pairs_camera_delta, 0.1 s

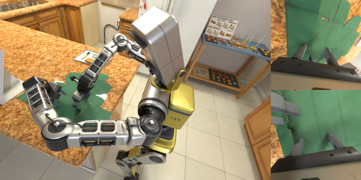R -344 64 820, -46 54 70, 34 -63 70, 80. L -430 52 767, 2 35 94, 35 -88 32, 60. Base. Camera 677, 13 -71 -69

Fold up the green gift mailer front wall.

R: position x=-3 y=+13 z=+14 rotation rx=-0.4 ry=+0.7 rz=-0.9 | L: position x=+0 y=+3 z=+12 rotation rx=+1.2 ry=+1.0 rz=-0.2 grip=-1 | base forward=+0 left=+0 turn_left=+0.0
